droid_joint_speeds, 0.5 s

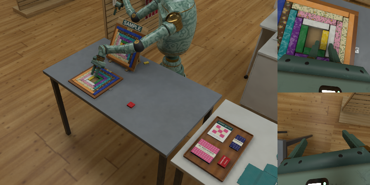R joints 59 -5 55 99 97 129 92, 492 -516 154, 33 -19 -93, -43 -90 3, 110. L joints 73 25 -81 50 58 -78 -75, 688 342 35, 43 43 -79, 70 -71 0, 29. Torso joints 336. Base. Camera 459 1990 1313, -6 -74 -67, -100 7 0

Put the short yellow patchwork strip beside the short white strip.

[0.00, 0.00, 0.00, 0.00, 0.00, 0.00, 0.00, 0.00, -0.08, 0.78, 0.03, 1.09, -0.01, -0.07, -0.02, 0.49, 0.000, 0.000, 0.000, 0.000]
